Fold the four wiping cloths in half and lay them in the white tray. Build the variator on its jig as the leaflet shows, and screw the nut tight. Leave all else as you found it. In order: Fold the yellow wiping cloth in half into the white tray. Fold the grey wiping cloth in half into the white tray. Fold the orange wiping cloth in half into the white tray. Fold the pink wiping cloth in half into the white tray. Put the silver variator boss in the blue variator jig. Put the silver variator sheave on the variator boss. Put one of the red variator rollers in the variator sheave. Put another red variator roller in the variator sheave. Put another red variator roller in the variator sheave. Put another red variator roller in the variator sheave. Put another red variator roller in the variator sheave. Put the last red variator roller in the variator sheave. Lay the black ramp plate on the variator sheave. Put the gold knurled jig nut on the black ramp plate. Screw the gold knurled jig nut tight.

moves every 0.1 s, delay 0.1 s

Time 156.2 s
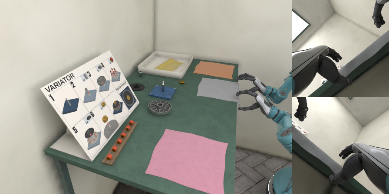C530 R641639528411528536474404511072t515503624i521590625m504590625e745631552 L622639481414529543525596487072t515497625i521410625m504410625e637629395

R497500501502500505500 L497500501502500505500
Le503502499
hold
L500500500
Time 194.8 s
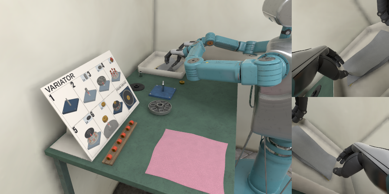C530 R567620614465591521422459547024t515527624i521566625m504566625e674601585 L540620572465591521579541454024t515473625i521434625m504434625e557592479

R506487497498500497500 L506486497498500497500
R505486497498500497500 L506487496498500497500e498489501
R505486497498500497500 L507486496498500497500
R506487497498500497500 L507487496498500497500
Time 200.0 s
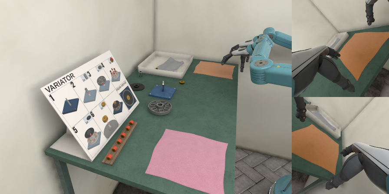C530 R659618591486598511421482559096t515488623i521604625m504606626e753594552 L634618550486598511576518438096t515512623i521395624m504394626e628589463

R498509502498499498500 L503509500499500498500
R498509502498499498500 L502509500498500498500
R498508502499499498500 L503509500498500497500
R499509502499500498500 L503509499498500497500
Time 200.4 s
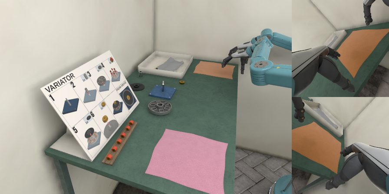C530 R659622592488599508420486558096t515488623i521604625m504606626e751594552 L635622549489599509577514438096t515512623i521395624m504394626e629591464

R498509501499500498500 L503509499
R498509501498499498500 L503509500499500498500
R498509502498499497500 L503509500498500498500
R499508502499499497500 L503509499498500498500
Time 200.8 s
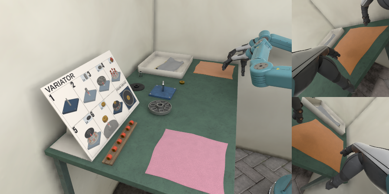C530 R658626593492599506419490558096t515488623i521604625m504606626e749595551 L636626549492599507577510437096t515512623i521395624m504394626e629593464

R498508501499499498500 L503509499498500498500
R498508501498499498500 L502508499499500498500
R499508502 L502506500499500498500
R499505502499500499500 L501505500e499498500
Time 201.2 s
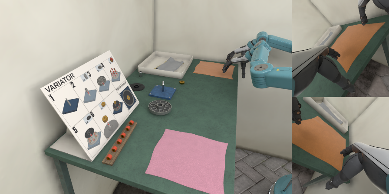C530 R658629593495600503418494557096t515488623i521604625m504606626e746595550 L638629549495600504577507437096t515512623i521395624m504394626e630594464

R499504501 L501504500499501499500
hold
L500500500500500500500
hold
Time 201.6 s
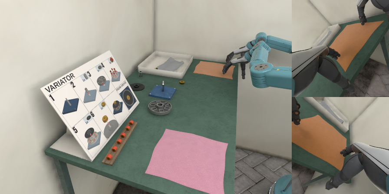C530 R657631594496600503418495557096t515488623i521604625m504606626e745595550 L638631549496600503577505436096t515512623i521395624m504394626e630594464

hold
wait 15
R500502500 L500502500
R500504500 L499503500
R500506501 L499506500
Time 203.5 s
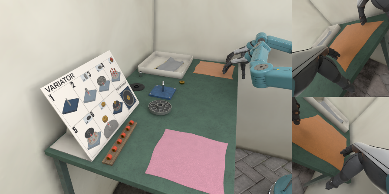C530 R657631594495600503418495557096t515488623i521604625m504606626e745595550 L638631549496600503577505437096t515512623i521395624m504394626e630594464

R500507501500499499500 L499507501
R500508501 L499508501
R500508501 L499508501
R500506501 L499507501
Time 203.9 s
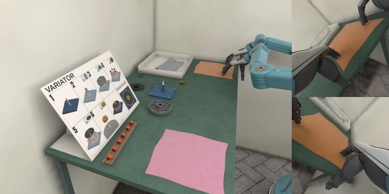C530 R657634594496600503418496556096t515488623i521604625m504606626e744596549 L637634549496600503577505437096t515512623i521395624m504394626e631595464

R500504501 L499504501
R500502501 L499502500
hold
hold
Rm500501499
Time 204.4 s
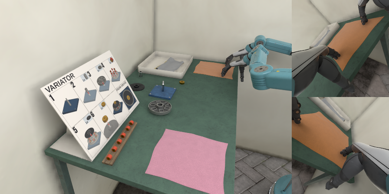C530 R657636595496600503418495556096t515488623i521604625m504606625e744597549 L637636549496600503577505437096t515512623i521395624m504393626e631596463

Lm500500499
hold
R500501501m499501500
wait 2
Rm499501500
R500501500
L500501501
hold
R500502500m500502500 L500502500
Rm500502501 L500503500
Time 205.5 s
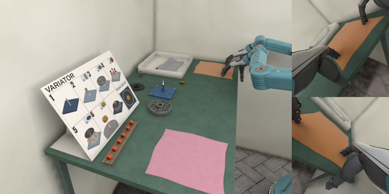C530 R657636595496600503418495556096t515488623i521604625m504606625e744597549 L637636549496600503577505437096t515512623i521395624m504394625e631596464

Lm500500501
R500502500 L501503500
R504503497 L505503496
R508503492 L510503491
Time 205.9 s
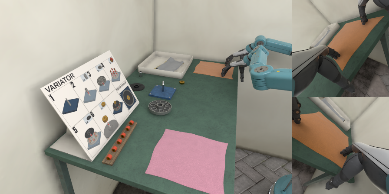C530 R658636594496600503418495556096t515488623i521604625m504607626e745597549 L637636549495600504577506437096t515512623i521395624m503392625e631597463

R511502489 L513502489m501503501
R512502489m501495500 L514502488m501506501
R512502489 L514503488m501507501
R511502489m501494500 L513503488m500507501
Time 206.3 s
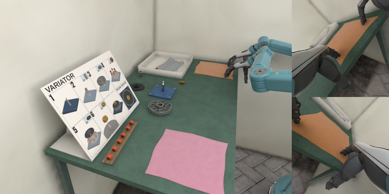C530 R662636590496600504418494556096t515488623i521605625m504611625e751599550 L642636544495600504577506437096t515512623i521395624m505389625e630599462

R511502489m500494501 L514503488m500508501
R511502489i500501499m500494501 L513503489m499509502
R507502493m500493502 L509503493
Ri500502499 Lm499510502
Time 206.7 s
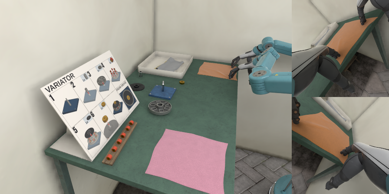C530 R666636586496600504418494556096t515488623i521604625m504609624e757601551 L647636540495600505577507437096t515512623i521395624m505390624e629601461

Ri500503499m500493502
Lm500511502
Lm500512502
R501503500m501492501 Lm500513502
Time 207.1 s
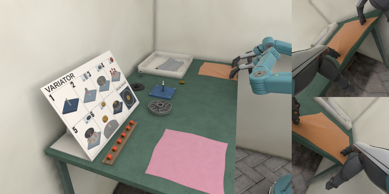C530 R666636586495600504418494556096t516488623i521606624m504608625e757601551 L647636540495600505577507437096t515512623i521395624m504390625e630601461

Ri500501500
Ri500499500 Lm500513502
Ri500499500
R501503499m500492501 Lm500513502
Ri500501500
hold
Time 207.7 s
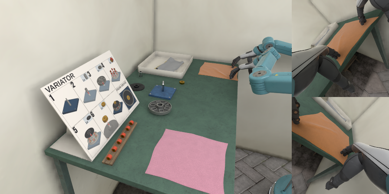C530 R666636586495600504418494556096t516488623i521605624m504607625e758601551 L647636540495600505577507437096t515512623i521395624m504393625e630601461

hold
Rm500492502
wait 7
Lm500512501
hold
hold
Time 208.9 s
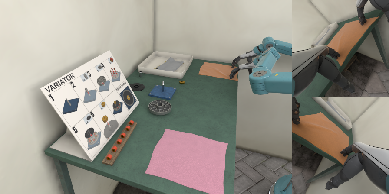C530 R666636586495600504418494556096t516488623i521606624m504606625e758601551 L647636540495600505577507437096t515512623i521395624m504394625e630601461

hold
Lm500511502
Lm500510502
Rm501492501
hold
hold
Lm499509502
hold
Rm500493501
Lm500509501
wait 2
Lm500508501
R502503499 L502504498
R506503498 L507504496
R511503496 L512503495
R513503495 L515503495
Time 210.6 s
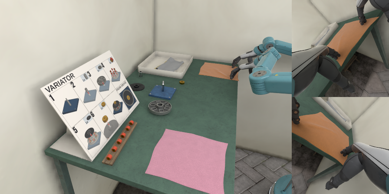C530 R667636585495600504418494556096t516488623i521606624m505606625e759601551 L648636539495600505577507437096t515512623i521395624m504394625e630601461

R514503495 L516503495
R513503495 L516503495m501508501
R513503495 L516503496m502508501
R509503497m499494500 L511504497
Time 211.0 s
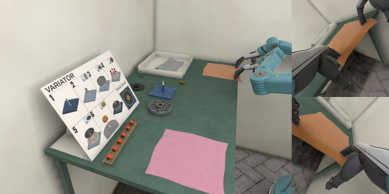C530 R672636583495600504418494556096t516488623i521606624m505606625e764602551 L654636537495600504577507437096t515512623i521395624m503394625e632602462

hold
Rm499495501
Rm499495501
Lm501507501
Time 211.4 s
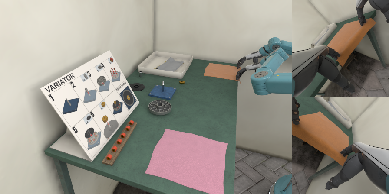C530 R674636582495600504417494556096t516488623i521606624m504605625e766602551 L656636537495600504577507437096t515512623i521395624m504394625e633603462

Rm499495501
hold
Rm499496501 L502503500
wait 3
Rm499496502
Lm502506502
hold
Rm499497501
hold
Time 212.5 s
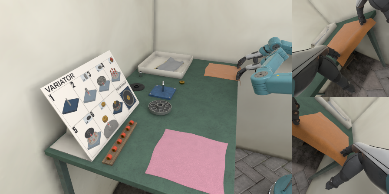C530 R674636582495600504417494556096t516488623i521606624m504605626e766602551 L656636537495600504578507437096t515512623i521395624m504394626e633602462

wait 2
Rm499498500 Lm501506501
hold
Rt500509502i500497501m499497500 Lt500497501i500507502m501506500
R500504501500500501500t500511502i500492502m500492500 L502504500500500500500t500492502i500510502m500509500
R500504502502500503500i500489501m500488500 L501504501501500502500t500489501m500500499
R501503502503500505500t499506500i500494500 L501503502503499505500t500494500i500506500m500499500
R501502502504499507500i500496500m500501500 L501502502505499507500t500497500i500504500
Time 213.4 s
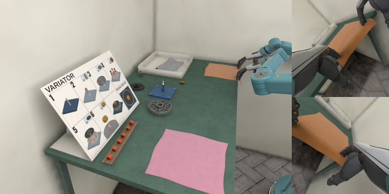C530 R674636583493600506417491556088t516497625i521599626m504603625e768603551 L656636537493600506578509438091t515505625i521403626m504396625e633603462

R499501503506499510500i500499500m500501500 L500501502507499509500i499500500m500502500
R498501503507499512500t500507501i500494501m500498500 L499501503508498510500t500494501i500502500m500506500
R499502503508498513500t501500500i500498500m500495500 L499501503508498511500t500498500i500501500m500502500
R499501504508498513500t500499500m500495500 L499501503508498511500t500498500m500505501
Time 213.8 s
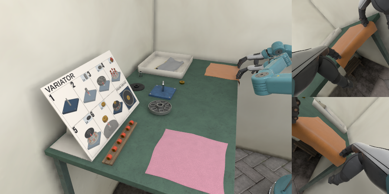C530 R673637584479597514419475553080t515501624i521594626m504599625e774607549 L655637538480597515577525441085t515502625i521405626m504397625e634604463

R500502504507499513500t500503500i500499500m500499500 L499502503508498512500m500506500
R499502503507499513500t500499500i500501500m500498500 L499503503508499512500m500505500e505499504
R500503504508499513500t500499500 L500503504508499512500m500504500
R500503504508499513500 L499502504509499512500t500498500i500502500m500501500e509507502
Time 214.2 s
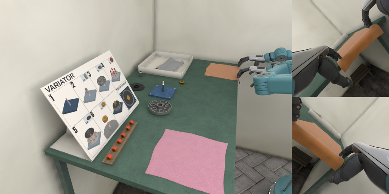C530 R672637586461589524425455547075t515503625i521592626m504595625e780612545 L654637540464590526572545447079t515500625i521407626m504403625e637604464

R500504504507498512500 L500503504508499512500t500492500i500506500m500502500e511514499
R500504504507498512500 L500504504508499512500t500501500i500501500m500501500e513516498
R499504504507499513500 L499505503508498512500t500502500i500497500m500502500e513516498
R499504504507500513500 L500504503508498512500i500496500m500502500e513516498
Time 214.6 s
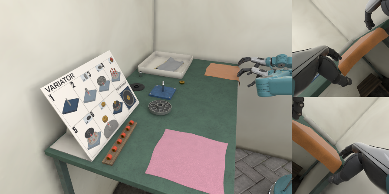C530 R672638588445577532433437539077t515501625i521594626m504593625e783619540 L654638542448578536564563455072t515495625i521411626m504405625e641609464

R499505504507500513500 L499504504508499512500e513516497
R499505504507499513500 L499504504508500513500e513515496
R498504504508499513500 L498504503509500513500e512514496
R498503503508500513500 L497504502509499512500e512514496
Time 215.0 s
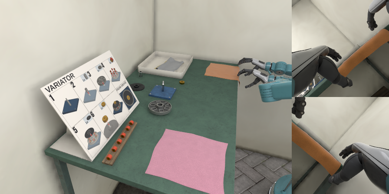C530 R671639590431562539447421531077t515501625i521594626m504593625e781629531 L653639544435562543551578465077t515499625i521407626m504406625e647615463

R497503502507500513500 L496503502508500512500e511513495
R495503502507500513500 L496502502508500512500e511512495
R494502503507501513500 L495501502508500512500e511511495
R493502503507501512500 L493502502507500512500e511510496
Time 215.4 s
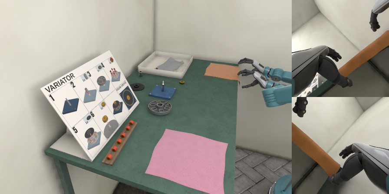C530 R669639591421543544463410521077t515501625i521594626m504593625e773637524 L651639545425544550537590476077t515499625i521407626m504406625e651621461

R493500502506500511500 L493501502507500511500e510509496
R493500502505500510500 L494500503506500510500e510508497
R494500502504500508500 L495500502505500508500e508505498
R496500501503500505500 L496500501503500505500e506503499
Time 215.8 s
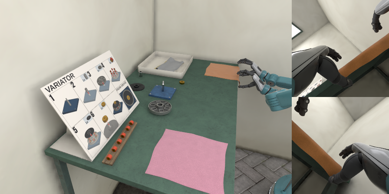C530 R666639593416525548479403513077t515501625i521594626m504593625e763639520 L648639546419526553521597486077t515499625i521407626m504407625e656625459

R498499501502500503500
L499500500501500501500
hold
hold
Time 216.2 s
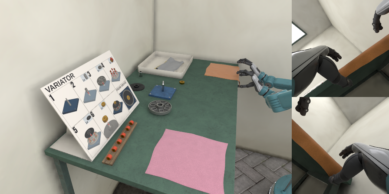C530 R665639593415519548484402509077t515501625i521594626m504593625e759639521 L647638547418520554517598489077t515499625i521407626m504406625e658626459

hold
hold
R501504500
R502507499
R502509499
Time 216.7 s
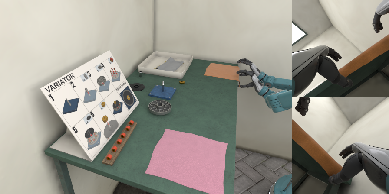C530 R665639593415519548484402509077t515501625i521594626m504593625e759639521 L647638547418520554516598489077t515499625i521407626m504406625e658626459

R501509500
R500507500
R498504500
R497501501
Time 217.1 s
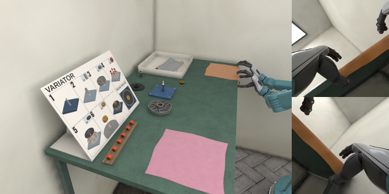C530 R666643593415519548484402509077t515501625i521594626m504593625e758639520 L647638547418520554516598489077t515499625i521407626m504407625e658626459

R496499502
hold
hold
hold
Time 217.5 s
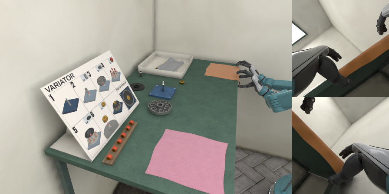C530 R664643593415519548484402509077t515501625i521594626m504593625e757638521 L647638547418520554516598489077t515499625i521407626m504407625e658626459

R500500500t500504500i500497500m500495500 Lt500497500i500504500m500505500
R500499500 L501500500
Rt500504500i500497500m500495500 Li500504500m500505500e503504496
R500498500t500504500i500497500m500495500 L501500500t500497500i500504500m500505500
R501498500t500504500i500497500m500495500 L501501499i500504500m500505500
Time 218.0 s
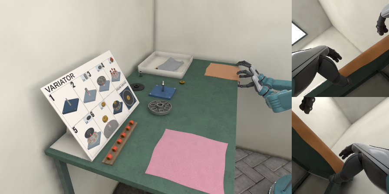C530 R664642593415519548484402509070t515504625i521591626m504589625e757638521 L647638547418520554516598489071t515497625i521411626m504411625e658626459

Rt500504500i500497500m500495500 L502500499t500497500i500504500m500505500
R502499500t500504500i500497500m500495500 L502500499t500497500i500504500m500505500
R503498499t500504500i500497500m500495500 L502500500i500505500m500505500
R503498499t500504500i500497500m500495500 L502500500t500497500i500505500m500505500
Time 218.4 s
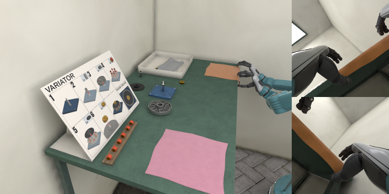C530 R665642593415519548484402509061t515508625i521587626m504583625e758638521 L648639546418520554516598489062t515494625i521415626m504417625e659627458

R503498499t500504500i500496500m500495500 L503500499i500505500m500505500
R504498498t500504500m500495500 Lt500497500i500505500m500505500
R504499498t500504500i500496500m500495500 L502500499t500497500i500505500m500505500
R504499498t500504500i500496500m500495500 L502500499t500496500i500505500m500505500
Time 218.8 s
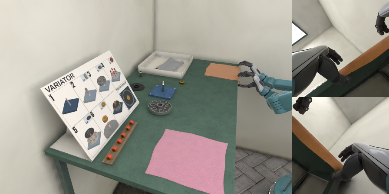C530 R666641593415519548484402509052t515513625i521583626m504577625e760639520 L649638546418520554516598489054t515491625i521421626m504423625e659627458

R504498499t500504500i500496500m500495500 L503500499t500496500i500505500m500505500
R504498499t500504500i500495500m500495500 L503500499t500496500i500506500m500505500
R504498498t500504500i500495500m500495500 L502500499t500495500i500506500m500505500
R504499498t500504500i500494500m500495500 L501500499t500495500i500506500m500505500
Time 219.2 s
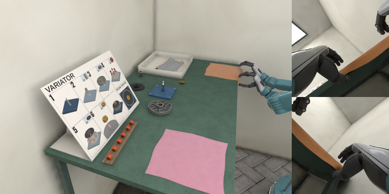C530 R668640592415519548484402509042t515517625i521579626m504571625e762639519 L650638546418520554516598489043t515487625i521428626m504429625e660627458

R503498499t500505500i500494500m500495500 L501500499t500495500i500506500m500505500
R503498499t500505500i500494500m500495500 L502500499t500494500i500506500m500505500
R503498499t500505500i500494500m500495500 Lt500494500i500506500m500505500
R503499499t500505500i500493500m500495500 Lt500493500i500506500m500505500
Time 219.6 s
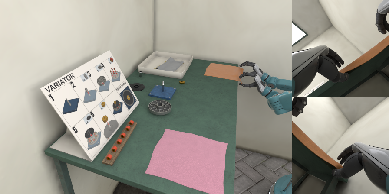C530 R670639591415519548484402509030t515522625i521571626m505565625e764640519 L650638545418520554516598489031t515481625i521435626m504435625e660627458

R502499499t500505500i500493500m500495500 Lt500493500i500506500m500505500
R502499499t500505500i500493500m500495500 Lt500493500i500506500m500505500
R502498499t500506500i500493500m500495500 Lt500493500i500506500m500505500
R502498499t500505500i500493500m500495500 L501499500t500493500i500507500m500505500
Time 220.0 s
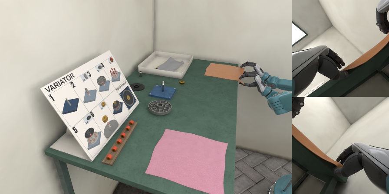C530 R671639591415519548484402509018t515528625i521563626m505559626e765640518 L650638545418520554516598489016t515473625i521442626m504441626e660627458

R501498500t500506500i500493500m500494500 Lt500493500i500507500m500505500
Rt500506500i500493500m500494500 L500500500t500493499i500507498m500506499
Rt500506499i500493499m500494499 Lt500493499i500506498m500506499
Rt500506500i500492499m500494500 Lt500494500m500505500
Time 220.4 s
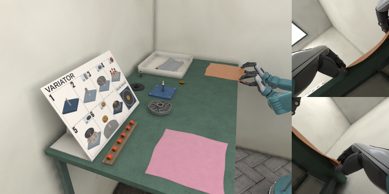C530 R671638591415519548484402509004t515535625i521555626m505552626e766640518 L651638545418520554516598489002t515465625i521450625m504447626e660627458

Rt500506499i500493498 Lt500494500m500504500
Rt500506500 Lt500495498i499503499m500501499
Rt500506498i500496499m500497498 Lt501488496i499508497m500504498
Rt500512496i499492497m500495497 Lt501482493i498513495m500506497
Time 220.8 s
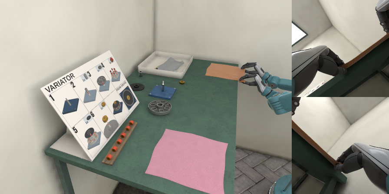C530 R671638591415519548484402509000t516537625i522551626m504549627e766640518 L651638545418520554516598489000t515464626i522449626m504451626e660627458

Rt501518494i498488496m500493496 Lt502480493i498513494
Rt501520493i498487495m500493496
hold
Lt503480493
